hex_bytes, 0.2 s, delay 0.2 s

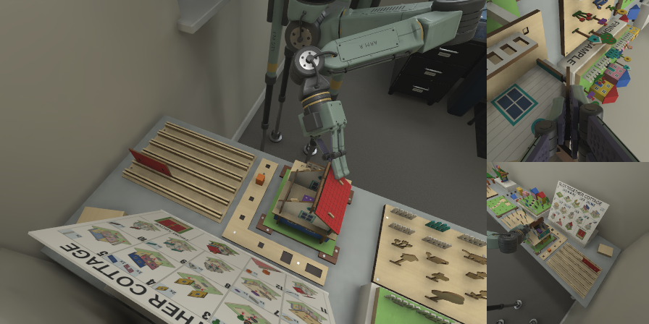R 208 459 282, 27 51 -82, 58 -76 -28, 3. Base. Camera 621, 0 83 55, 100 1 0

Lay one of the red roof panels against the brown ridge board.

800800800800800800E3F800800800
